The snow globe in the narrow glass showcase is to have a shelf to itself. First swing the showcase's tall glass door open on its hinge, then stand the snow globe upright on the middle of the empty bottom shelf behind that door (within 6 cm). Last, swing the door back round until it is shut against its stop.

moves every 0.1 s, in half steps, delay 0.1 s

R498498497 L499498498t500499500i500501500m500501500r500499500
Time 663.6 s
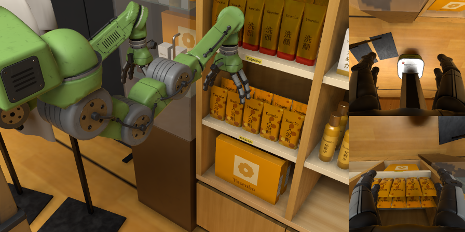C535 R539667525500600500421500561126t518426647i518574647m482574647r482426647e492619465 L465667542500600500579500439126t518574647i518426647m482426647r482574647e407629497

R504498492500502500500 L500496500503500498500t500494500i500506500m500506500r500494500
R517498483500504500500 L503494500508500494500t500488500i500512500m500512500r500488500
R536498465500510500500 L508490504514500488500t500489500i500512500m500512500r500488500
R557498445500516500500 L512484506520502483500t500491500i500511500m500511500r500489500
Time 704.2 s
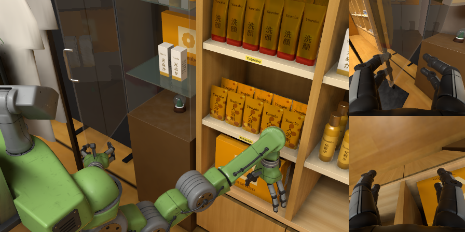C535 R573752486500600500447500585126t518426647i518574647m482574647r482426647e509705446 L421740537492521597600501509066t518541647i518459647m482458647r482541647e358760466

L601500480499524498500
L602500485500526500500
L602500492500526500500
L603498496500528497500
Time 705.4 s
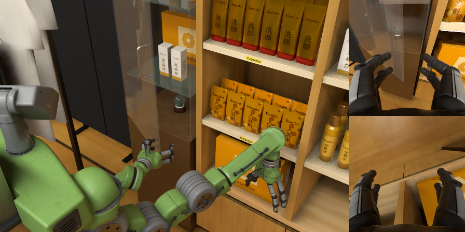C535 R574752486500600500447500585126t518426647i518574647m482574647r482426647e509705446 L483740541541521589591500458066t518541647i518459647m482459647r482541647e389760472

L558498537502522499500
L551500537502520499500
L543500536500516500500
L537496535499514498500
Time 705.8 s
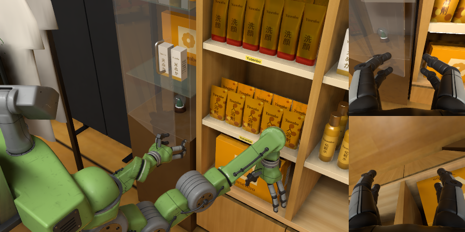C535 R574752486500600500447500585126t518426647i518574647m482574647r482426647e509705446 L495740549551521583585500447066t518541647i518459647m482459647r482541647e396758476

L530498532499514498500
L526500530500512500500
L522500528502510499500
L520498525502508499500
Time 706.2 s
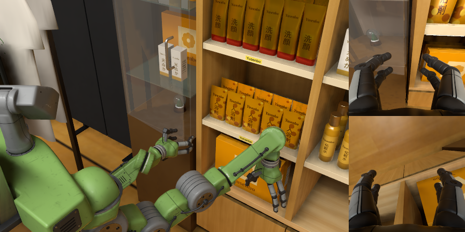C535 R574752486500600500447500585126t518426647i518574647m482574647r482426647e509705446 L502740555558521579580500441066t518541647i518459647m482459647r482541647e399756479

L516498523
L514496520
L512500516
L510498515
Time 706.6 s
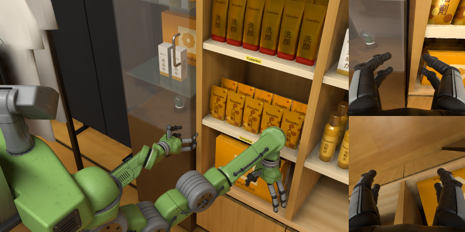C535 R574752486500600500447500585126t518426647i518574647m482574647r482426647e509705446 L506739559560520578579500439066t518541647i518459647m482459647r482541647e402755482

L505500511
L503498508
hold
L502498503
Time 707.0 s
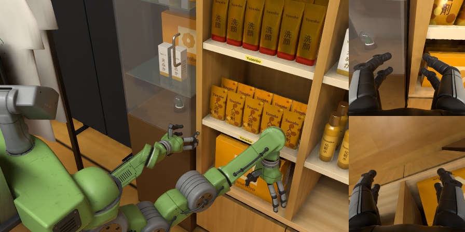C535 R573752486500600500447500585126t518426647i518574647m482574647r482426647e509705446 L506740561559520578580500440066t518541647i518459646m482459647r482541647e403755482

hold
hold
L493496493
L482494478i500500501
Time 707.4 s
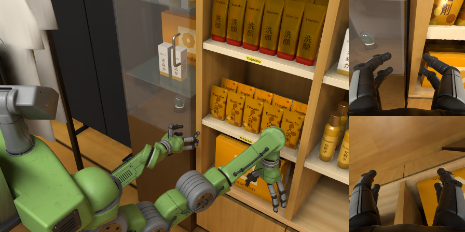C535 R574752486500600500447500585126t518426647i518574647m482574647r482426647e509705446 L506740560559520578580500440066t518541647i518459646m482459647r482541647e403755482

L467492457
L453492440
L445490433
L448490434
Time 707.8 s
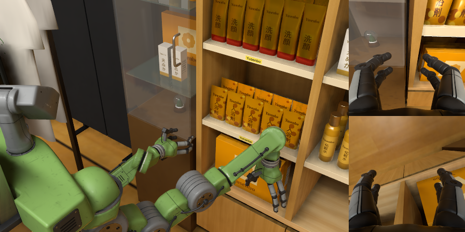C535 R574752486500600500447500585126t518426647i518574647m482574647r482426647e509705446 L498738549560520578579500439066t518541647i518459647m482459647r482541647e394758477

L460492447
R498498501 L473494465
L485496486
L494498495
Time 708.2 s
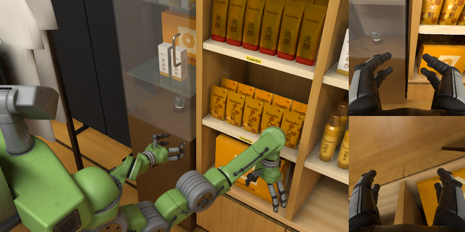C535 R574752486500600500447500585126t518426647i518574647m482574647r482426647e509705446 L492737541560520578579500439066t518541647i518459647m482459647r482541647e388759473

hold
hold
hold
hold
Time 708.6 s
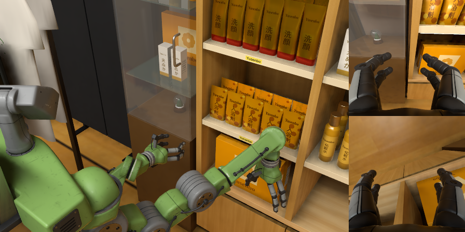C535 R574752486500600500447500585126t518426647i518574647m482574647r482426647e509705446 L492737541560520578579500439066t518541647i518459647m482459647r482541647e388759473

hold
hold
hold
hold
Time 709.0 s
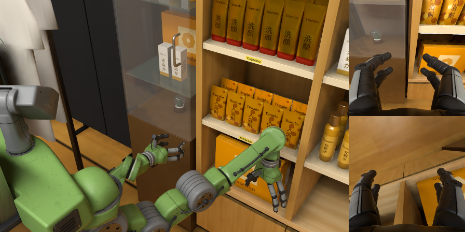C535 R574752486500600500447500585126t518426647i518574647m482574647r482426647e509705446 L492737541560520578579500439066t518541647i518459647m482459647r482541647e388759473

done
